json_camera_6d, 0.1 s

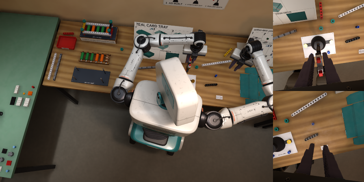R 617 -149 1310, 4 30 95, 86 48 -19, 23. L 342 -194 1314, 6 30 95, 99 12 -9, 23. Base. Camera 1524, -4 -30 -95
{"right": {"position": [0.617, -0.149, 1.310], "rotation": [0.513, -0.824, 0.241, 0.857, 0.478, -0.191], "gripper": 0.023}, "left": {"position": [0.342, -0.194, 1.314], "rotation": [0.140, -0.947, 0.288, 0.989, 0.117, -0.094], "gripper": 0.023}, "base": [0.000, 0.000, 0.000]}

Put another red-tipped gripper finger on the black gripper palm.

{"right": {"position": [0.617, -0.149, 1.310], "rotation": [0.513, -0.824, 0.240, 0.857, 0.478, -0.191], "gripper": 0.023}, "left": {"position": [0.342, -0.194, 1.313], "rotation": [0.139, -0.948, 0.288, 0.989, 0.116, -0.095], "gripper": 0.023}, "base": [0.000, 0.000, 0.000]}
